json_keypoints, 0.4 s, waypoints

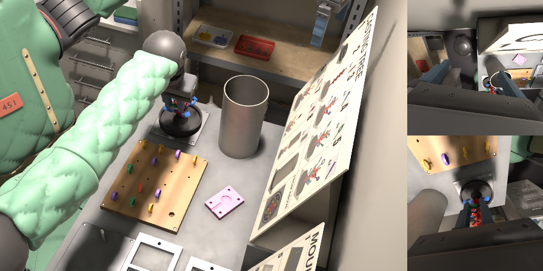R 477 195 108, -7 25 -97, -96 -27 0, 22. L 722 415 321, 0 0 -100, 0 -100 0, 110. Camera 950 -413 899, -35 55 -76, 81 58 5
{"right": {"points": [484.8, 165.4, 224.0, 496.8, 200.7, 108.1, 456.8, 189.3, 107.9]}, "left": {"points": [721.8, 415.7, 441.4, 721.5, 350.4, 321.6, 721.5, 480.4, 321.2]}}

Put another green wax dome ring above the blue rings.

{"right": {"points": [482.2, 171.3, 217.7, 494.2, 206.7, 101.9, 455.2, 195.5, 101.6]}, "left": {"points": [721.6, 415.6, 441.4, 721.5, 350.4, 321.5, 721.5, 480.4, 321.3]}}
